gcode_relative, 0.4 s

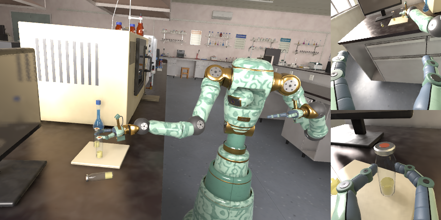R 436 -589 56, 56 -82 -12, -83 -56 0, 17, tips 0 -14 96, 0 14 96. L 307 65 175, 39 -91 -15, -88 -32 -34, 83, tips 0 50 96, 0 -49 97. Camera 1127 -261 391, -95 -12 -28, -15 99 8

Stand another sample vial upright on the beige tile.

T1 G91 G1 X-0.4 Y0.0 Z-0.6 A0.0 B0.0 C0.0 S25.5
T1 M100 (thumb) 0.0 -15.7 4.3
T1 M100 (index) 0.0 20.3 6.5
